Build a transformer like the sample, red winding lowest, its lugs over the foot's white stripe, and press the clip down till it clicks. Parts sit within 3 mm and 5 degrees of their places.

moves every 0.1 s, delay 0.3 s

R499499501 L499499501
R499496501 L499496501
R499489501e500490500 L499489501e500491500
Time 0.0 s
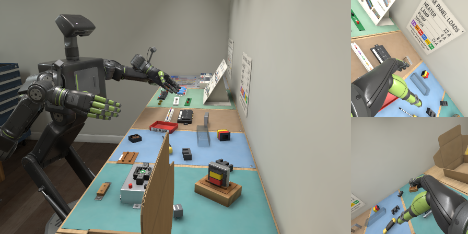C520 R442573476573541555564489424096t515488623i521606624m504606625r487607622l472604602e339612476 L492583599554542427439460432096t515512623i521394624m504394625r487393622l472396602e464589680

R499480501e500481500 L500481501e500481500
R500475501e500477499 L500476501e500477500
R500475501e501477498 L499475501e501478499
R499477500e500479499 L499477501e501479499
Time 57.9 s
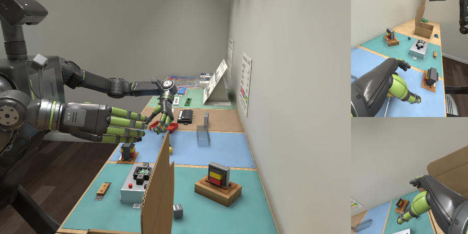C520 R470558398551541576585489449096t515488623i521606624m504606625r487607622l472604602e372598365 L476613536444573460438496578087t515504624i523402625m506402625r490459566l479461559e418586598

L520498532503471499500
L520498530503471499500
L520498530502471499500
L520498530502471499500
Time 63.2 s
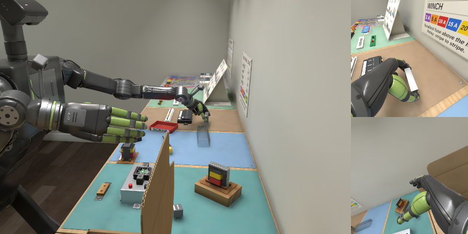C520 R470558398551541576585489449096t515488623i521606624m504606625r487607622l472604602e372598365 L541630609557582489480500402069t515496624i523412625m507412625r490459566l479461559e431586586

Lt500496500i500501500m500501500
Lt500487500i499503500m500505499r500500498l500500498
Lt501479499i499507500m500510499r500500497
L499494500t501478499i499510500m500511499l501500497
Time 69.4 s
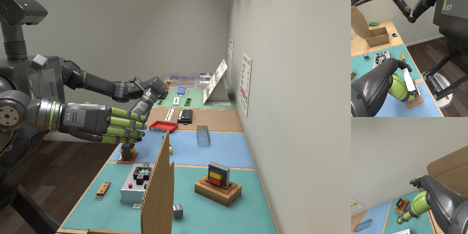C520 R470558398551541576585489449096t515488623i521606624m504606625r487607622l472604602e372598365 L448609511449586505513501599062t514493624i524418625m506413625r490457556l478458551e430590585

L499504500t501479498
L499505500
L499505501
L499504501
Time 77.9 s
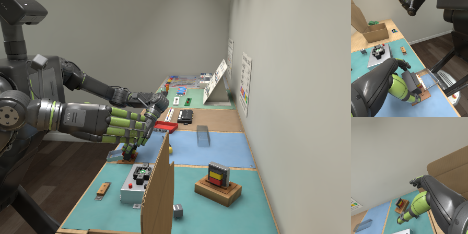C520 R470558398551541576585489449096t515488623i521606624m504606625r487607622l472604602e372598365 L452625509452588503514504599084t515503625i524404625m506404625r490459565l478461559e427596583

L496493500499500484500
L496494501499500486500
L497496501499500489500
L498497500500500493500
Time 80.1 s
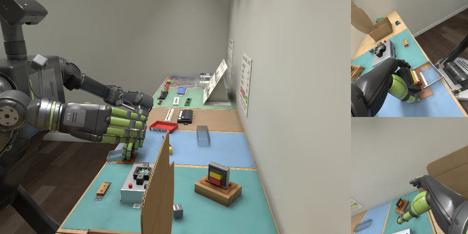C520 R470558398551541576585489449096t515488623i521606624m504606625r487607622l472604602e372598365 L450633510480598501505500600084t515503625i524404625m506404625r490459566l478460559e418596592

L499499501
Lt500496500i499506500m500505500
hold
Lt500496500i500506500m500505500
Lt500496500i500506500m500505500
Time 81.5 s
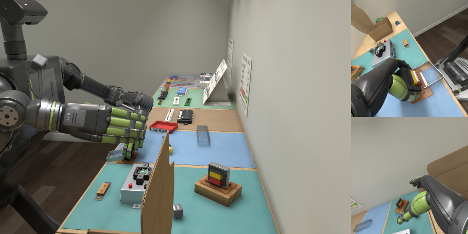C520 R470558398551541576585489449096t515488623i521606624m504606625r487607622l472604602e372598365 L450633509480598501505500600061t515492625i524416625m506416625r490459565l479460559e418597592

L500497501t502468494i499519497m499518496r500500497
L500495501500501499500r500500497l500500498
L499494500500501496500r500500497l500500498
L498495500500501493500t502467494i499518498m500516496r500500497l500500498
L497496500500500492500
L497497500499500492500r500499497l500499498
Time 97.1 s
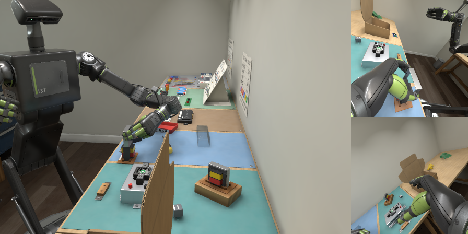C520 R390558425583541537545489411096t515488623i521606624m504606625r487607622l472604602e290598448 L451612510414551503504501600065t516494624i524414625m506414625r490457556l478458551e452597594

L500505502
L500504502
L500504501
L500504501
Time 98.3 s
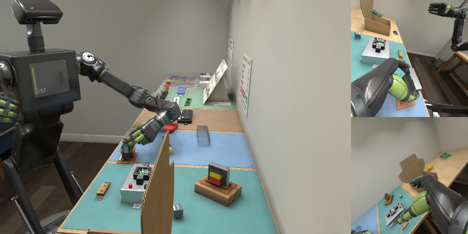C520 R390558425583541537545489411096t515488623i521606624m504606625r487607622l472604602e290598448 L451619510414552503504501600065t515493624i524414625m506413625r490457556l478458551e450599593

L500505502
L499505502
L499504501
L500504501
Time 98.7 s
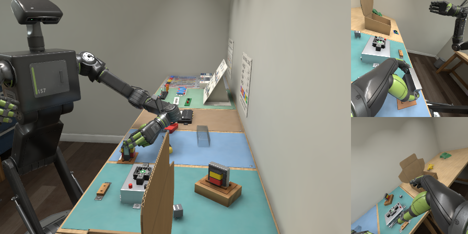C520 R390558425583541537545489411096t515488623i521606624m504606625r487607622l472604602e290598448 L451621510414552503504501600065t515494624i524414625m506414625r490457556l478458551e450600593

L500504502
L500504502
L500503501
L500502501
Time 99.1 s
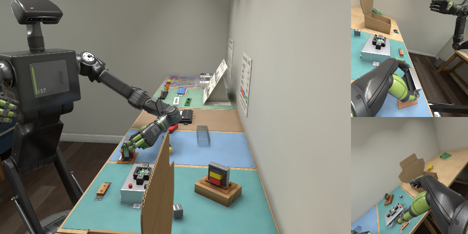C520 R390558425583541537545489411096t515488623i521606624m504606625r487607622l472604602e290598448 L451623510414551503504501600065t515493624i524414625m506413625r490457556l478458551e449600592

hold
hold
hold
hold
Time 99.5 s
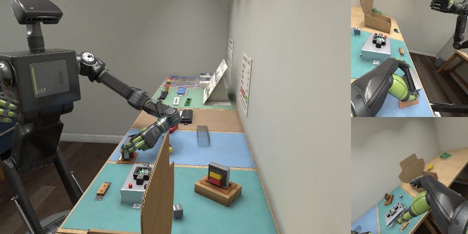C520 R390558425583541537545489411096t515488623i521606624m504606625r487607622l472604602e290598448 L451625510414552503504501600065t515493624i524414625m506413625r490457556l478458551e449601592

L499500501500501501500
L499501501
L499502501500501501500
L500503501
L500504501
L500504502
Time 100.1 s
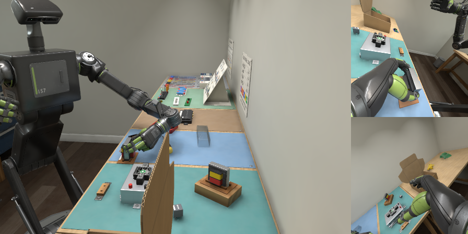C520 R390558425583541537545489411096t515488623i521606624m504606625r487607622l472604602e290598448 L451626510414551504505500600065t515493624i524414625m506413625r490457556l478458551e449601591

L499503502
L499503502
hold
L500499501500500500500
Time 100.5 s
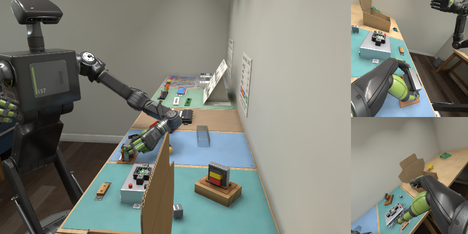C520 R390558425583541537545489411096t515488623i521606624m504606625r487607622l472604602e290598448 L451627510414550505506501600065t515493624i524414625m506413625r490457556l478458551e449601590

hold
hold
hold
hold
hold
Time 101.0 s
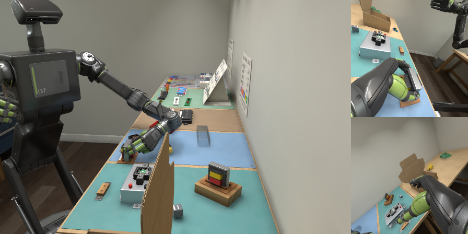C520 R390558425583541537545489411096t515488623i521606624m504606625r487607622l472604602e290598448 L451628510414550504506501600065t516493624i524414625m506414625r490457556l478458551e448601590

hold
L499499502t501465494i497519498m500516497r500500501
Lt503454489i497525497m500522496
L500501502t503453488m500522495
L500502502t503453488i498526496m499524495r500500499
L499504501
L499505501
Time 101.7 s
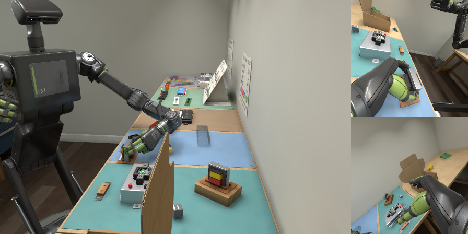C520 R390558425583541537545489411096t515488623i521606624m504606625r487607622l472604602e290598448 L451628510414550504506501600064t516492624i523414625m507414625r490457557l478458551e448601590

L499507502
L499508502
L499509502
L499510502
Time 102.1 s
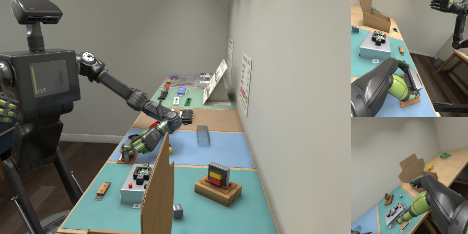C520 R390558425583540537545489411096t515488623i521606624m504606625r487607622l472604602e290598448 L451628510414550504506502600063t518493625i524414625m507414625r490457556l478458551e448602590

L498512502502500499500t499453487m499523495
L498512503t500452487
L498513503
hold
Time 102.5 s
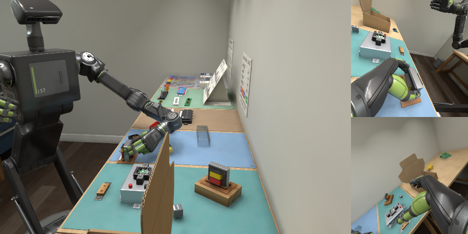C520 R390558425583540537545489411096t515488623i521606624m504606625r487607622l472604602e290598448 L451629509413550504506503600063t519493625i524414625m507414625r490457556l478458551e448602589

hold
L498510502t498455489i497524497m498522495
L498506502t498477498i499512500m499511499
L498501503t500501500i500499500m500500501
L498500503t500502500i500498500m500498500
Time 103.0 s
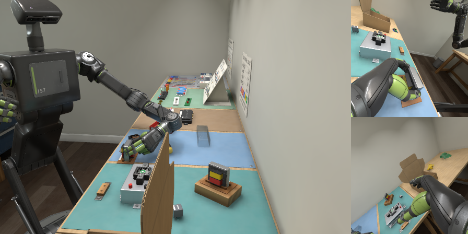C520 R390558425583540537545489411096t515488623i521606624m504606625r487607622l472604602e290598448 L451629509414550504506503600063t521493625i525414625m508414625r490457556l478458551e448602588

Lt501504500i499496500m500496500
L498499502t499512499i499489500m499490499r500501502l500501502
Lt496513499i499488500m498485499r500501504l501502503
Lt495507500i499494500m498492500r500503505l501502505
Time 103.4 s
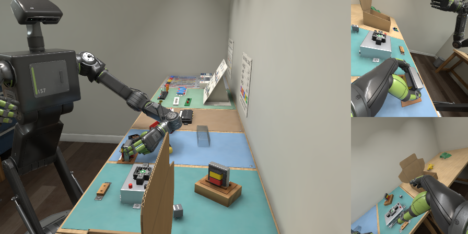C520 R391559424583541537545489411096t515488623i521606624m504606625r487607622l472604602e290598448 L451629510414551505506501600068t521495625i525412625m509412626r490457556l478458551e448602589

L500498501t496501500i499500500m499499500r500501506l500500504
L504492500t498498500l500500502
L508484500t499498500i500501500m500502500r500499503l500500502
L513475501r500500502
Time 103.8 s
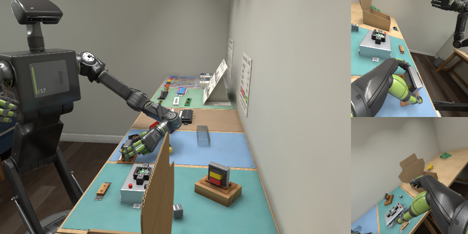C520 R390558425583541537545489411096t515488623i521606624m504606625r487607622l472604602e290598448 L451629510414551505506500600093t517507624i524400625m507399625r490460561l479460555e448602590

L514469503l500500502
L502465510r500501501
L486466519
L475470525r500500501l501501501e500501538
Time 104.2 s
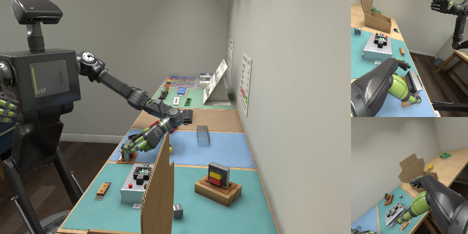C520 R390558425583541537545489411096t515488623i521606624m504606625r487607622l472604602e290598448 L454623510414551505506500600088t516505624i524402626m507401625r490459565l478460558e450599589

L471473526
L471476525
L473477523
L478482518
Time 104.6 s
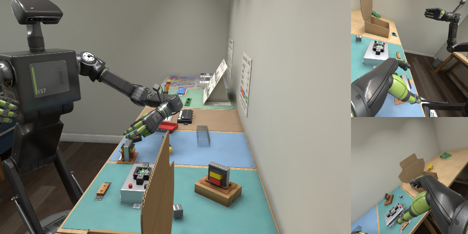C520 R390558425583540537545489411096t515488623i521606624m504606625r487607622l472604602e290598448 L450609516414551505506500600088t516505624i524402626m507401625r490460566l478461559e452597599

L485488513
L492494508
hold
hold
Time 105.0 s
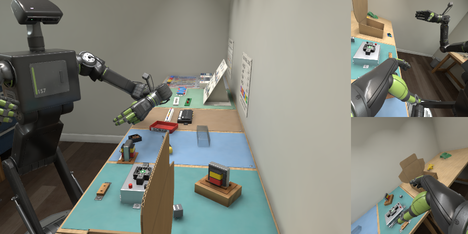C520 R390558425583541537545489411096t515488623i521606624m504606625r487607622l472604602e290598448 L439600526414551505506500600088t516505624i524402626m507401625r490460566l479461560e450597613

hold
hold
hold
hold
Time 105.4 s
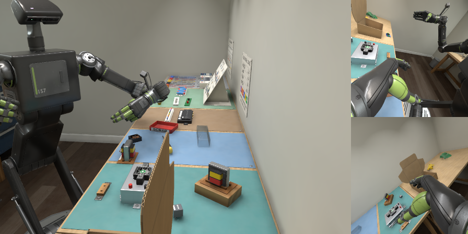C520 R390558425583541537545489411096t515488623i521606624m504606625r487607622l472604602e290598448 L437599528414551505506500600088t516505624i524402626m507401625r490460566l479461560e449596615

hold
hold
hold
hold
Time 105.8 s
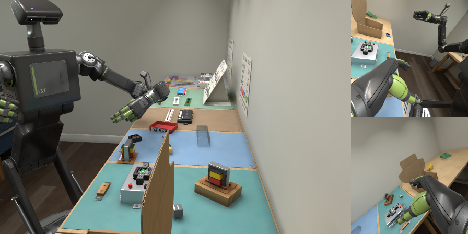C520 R390558425583541537545489411096t515488623i521606624m504606625r487607622l472604602e290598448 L437599528414551505506500600088t516505624i524402626m507401625r490460566l479461560e449596615

hold
hold
hold
hold
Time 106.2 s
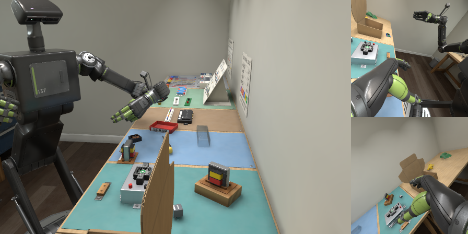C520 R390558425583541537545489411096t515488623i521606624m504606625r487607622l472604602e290598448 L437599528414551505506500600088t516505624i524402626m507401625r490460566l479461560e449596615

done
